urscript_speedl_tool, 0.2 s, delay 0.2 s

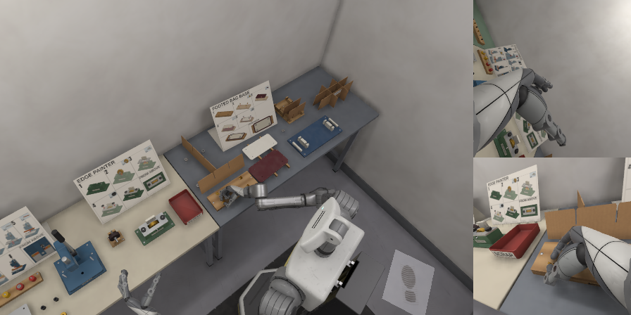R -1 1705 812, -59 68 -44, -61 -1 79, 4, tips 17 36 122, 18 66 123, 7 47 80, -11 44 71. L -284 1248 305, 5 -17 98, 100 -2 -6, 104, tips 9 10 133, 25 -112 135, 7 -113 135, -11 -113 131. Base. Camera 1735, 4 84 54, 100 -4 0

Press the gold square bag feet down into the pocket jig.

speedl(in_tool([0.021, 0.001, -0.009, -0.05, -0.61, 0.00]), a=5) # right
rq_move(244) # right
set_thumb([0.000, 0.000, 0.000]) # right
set_index([0.000, 0.000, 0.000]) # right
set_middle([0.000, 0.000, 0.000]) # right
set_ring([0.000, 0.000, 0.000]) # right
speedl(in_tool([0.000, 0.000, 0.000, 0.00, 0.00, 0.00]), a=5) # left
rq_move(0) # left
set_thumb([0.000, 0.000, 0.000]) # left
set_index([0.000, 0.000, 0.000]) # left
set_middle([0.000, 0.000, 0.000]) # left
set_ring([0.000, 0.000, 0.000]) # left
set_base([0.000, 0.000, 0.00])
